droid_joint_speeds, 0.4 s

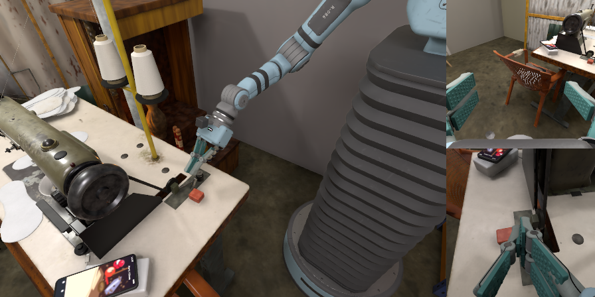R joints 1 32 79 -142 33 -7, 476 -413 81, 75 -3 -66, -3 -100 1, 0. L joints 16 30 78 95 -56 -70, 526 240 234, 66 -69 -29, -72 -69 2, 120. Torso joints 430. Camera 747 -37 563, -54 -51 -67, -67 74 -3

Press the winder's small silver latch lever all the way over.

[-0.56, 0.51, 0.88, -0.24, 0.17, 0.93, 0.55, 0.01, 0.00, -0.01, 0.00, 0.00, 0.00, 0.00, 0.000]
